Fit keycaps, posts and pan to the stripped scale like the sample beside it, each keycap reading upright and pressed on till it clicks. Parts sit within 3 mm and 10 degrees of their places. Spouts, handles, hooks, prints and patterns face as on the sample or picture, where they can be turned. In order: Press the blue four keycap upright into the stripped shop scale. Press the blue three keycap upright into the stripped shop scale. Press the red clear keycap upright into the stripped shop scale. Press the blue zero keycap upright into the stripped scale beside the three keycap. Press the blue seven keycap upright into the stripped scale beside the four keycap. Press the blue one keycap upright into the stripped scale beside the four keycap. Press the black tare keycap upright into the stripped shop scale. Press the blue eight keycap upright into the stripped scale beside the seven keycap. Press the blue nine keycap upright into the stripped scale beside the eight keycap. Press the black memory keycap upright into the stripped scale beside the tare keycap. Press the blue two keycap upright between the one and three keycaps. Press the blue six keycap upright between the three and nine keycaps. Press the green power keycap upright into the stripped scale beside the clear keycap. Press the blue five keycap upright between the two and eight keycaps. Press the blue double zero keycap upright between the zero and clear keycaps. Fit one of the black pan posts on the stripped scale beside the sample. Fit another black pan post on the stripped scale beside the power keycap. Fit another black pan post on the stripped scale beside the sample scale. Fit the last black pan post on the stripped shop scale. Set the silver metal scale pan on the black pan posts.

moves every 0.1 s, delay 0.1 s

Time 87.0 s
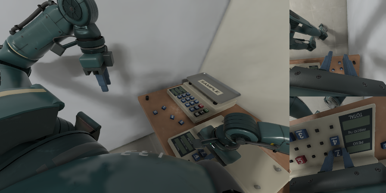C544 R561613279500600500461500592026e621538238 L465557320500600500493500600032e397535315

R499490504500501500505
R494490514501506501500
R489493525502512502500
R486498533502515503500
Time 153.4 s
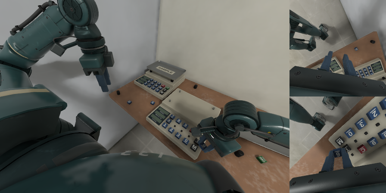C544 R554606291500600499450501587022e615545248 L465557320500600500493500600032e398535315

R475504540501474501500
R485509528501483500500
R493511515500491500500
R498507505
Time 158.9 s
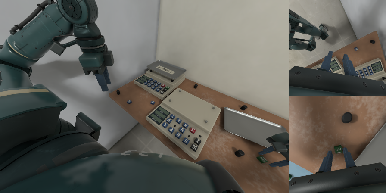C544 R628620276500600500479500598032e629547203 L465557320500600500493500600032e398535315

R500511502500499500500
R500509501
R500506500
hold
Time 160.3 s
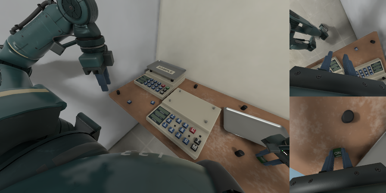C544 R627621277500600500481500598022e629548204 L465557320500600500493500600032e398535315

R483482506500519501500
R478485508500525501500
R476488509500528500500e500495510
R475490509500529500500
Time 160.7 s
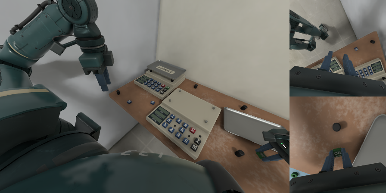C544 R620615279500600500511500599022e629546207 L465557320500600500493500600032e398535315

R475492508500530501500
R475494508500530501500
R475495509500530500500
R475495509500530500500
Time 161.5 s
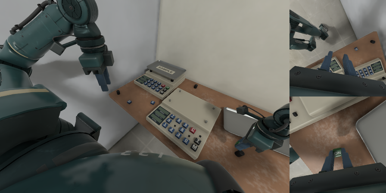C544 R597609287500600500586500552022e627547219 L465557320500600500493500600032e398535315

R474497509500530501500e495498519
R474498509500531501500
R475499509500531500500
R475499509500531500500
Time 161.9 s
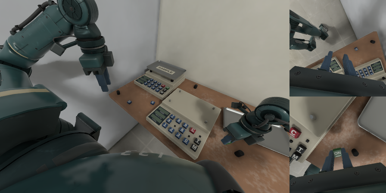C544 R585609291500600500600500502022e625548228 L465557320500600500493500600032e398535315

R474499509500531500500
R474500509500531500500
R474500509500531500500
R476501508500529501500
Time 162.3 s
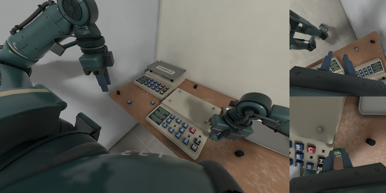C544 R574608295501600500592500461022e621550237 L465557320500600500493500600032e398535315

R479503507500525501500
R485504505500518500500
R491504503500511500500
R496503502500505500500
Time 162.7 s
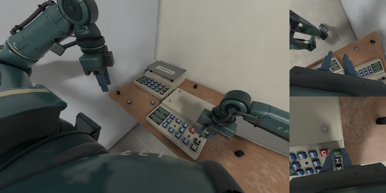C544 R566610297500600500575500433022e617552242 L465557320500600500493500600032e398535315

hold
hold
hold
R500500500500501500500
hold
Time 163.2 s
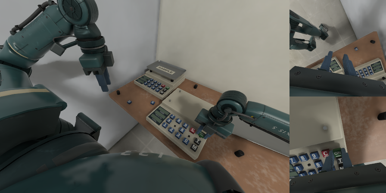C544 R566610298500600500572500431022e617552243 L465557320500600500493500600032e398535315

hold
R500502500
R500505499
R500506499
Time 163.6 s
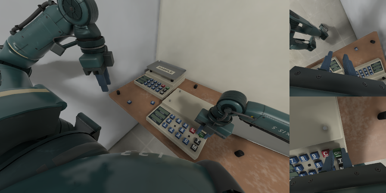C544 R566611298500600500572500431022e617553243 L465557320500600500493500600032e398535315

R500505500
R500505500
R500506500
hold
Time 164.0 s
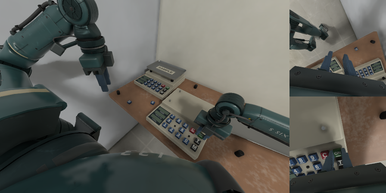C544 R566613298500600500572500431022e617554243 L465557320500600500493500600032e398535315

R500502500
hold
hold
R500501501501500500510
R500501501501500500504
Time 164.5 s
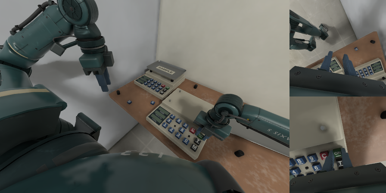C544 R566614298500600499572499431022e617554243 L465557320500600500493500600032e398535315

hold
R500500500
hold
hold
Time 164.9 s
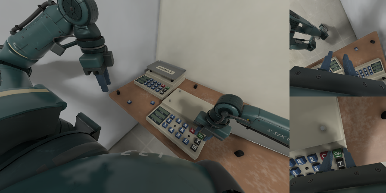C544 R566614298500600500572500431032e617554243 L465557320500600500493500600032e398535315

hold
hold
R500497500 L502501502500499500500
R500492500 L506502504500497500500
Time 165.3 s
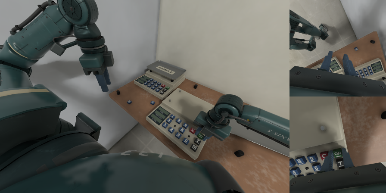C544 R566613298500600500572500431026e617554243 L466558321500600500491500600032e398535315

R502485497500500500508 L512509509500493500500
R506476491 L520520516500489500500
R511470482e511482485 L526529521500485501500
R517467473e516480474 L530534523500483501500
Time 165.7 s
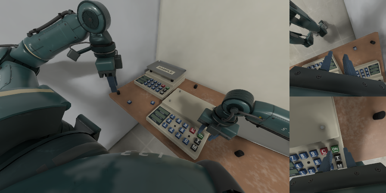C544 R568604293501600500572500431034e620548239 L474565327499600500476500597032e403536321

R521467466e518483464 L531537524500483500500
R523469462e516484460 L531538524500483500500
R524471460 L531539524501482500500
R525472459 L531540525501482500500
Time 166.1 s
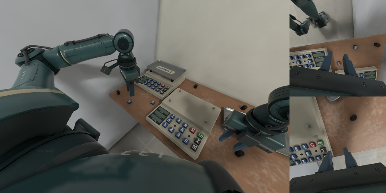C544 R578589277501600501572500431034e627541221 L488581338499600499451500587032e414540329

R525473459 L531539524501483499500e525509514
R525476459 L530540524501483499500
R523479462 L529540524500483500500
R520483468 L529541523500484500500
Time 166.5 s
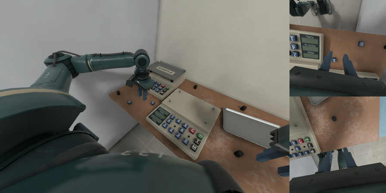C544 R589580260500600501572500431034e630537198 L501600349500600499431500572032e427547336

R515487477 L528540522501485500500
R509492485 L525537520501486500500
R505496492 L519530515500489500500
R502498497 L512520509500493499500
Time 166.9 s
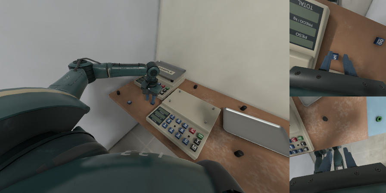C544 R594575252500600500572500431034e628537188 L512616357499600499418500557032e439554338

L506511505501496499500
R500500500
hold
hold
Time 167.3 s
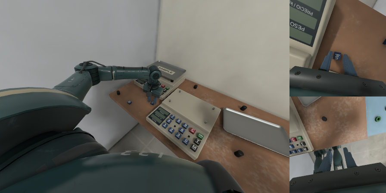C544 R594575252501600500572500431034e628537187 L513619358500600500416500554032e441555338

hold
L501501502500501500500
L502502503
L503504504e505498502
L503506504500501500500
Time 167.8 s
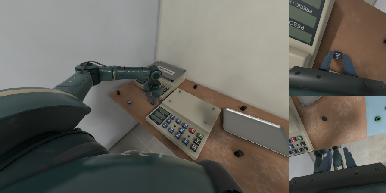C544 R594575252500600500572500431034e628537188 L514619359500600500416500554032e442555339

L502506502
L500506501
L500505501
L500504500
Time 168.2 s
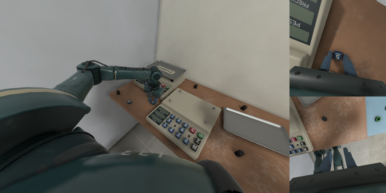C544 R594574252501600500572500431034e628536188 L515621360500600500417500555032e443555339

hold
hold
L500500500500500500478
hold
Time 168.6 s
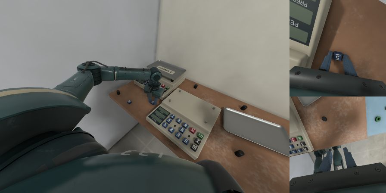C544 R594574252501600500572500431034e628537188 L514622360500600500417500555027e443555339

hold
hold
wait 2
L500495500
L500488498
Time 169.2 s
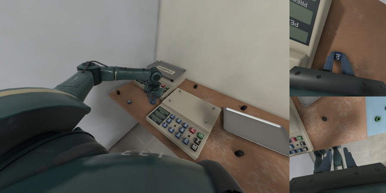C544 R594574252501600500572500431034e628537188 L514622360500600500417500555022e443555339

L497481489
L495477478500502500500
L495476465500503500500
L497477455499503500500
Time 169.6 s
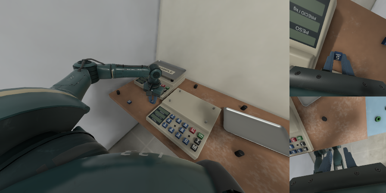C544 R594574252500600500572500431034e628537188 L513613353500600500418500557022e438552338

L503480450499504500500
L510483449499505500500e510494503
L520488451499505501500
L528491454499505501500
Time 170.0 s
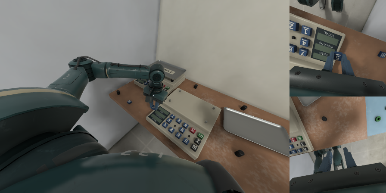C544 R594574252501600500572500431034e628537188 L516605331500600500421500562022e443550340

L536496460499505500500
L540500467499505499500
L538506475
L532511483500502500500
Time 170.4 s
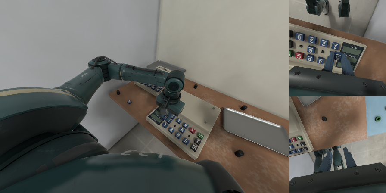C544 R594575252501600500572500431034e628537188 L532604315500600499426500567022e463553340

L520512491500502500500e521503497
L509510496
L502506499
hold
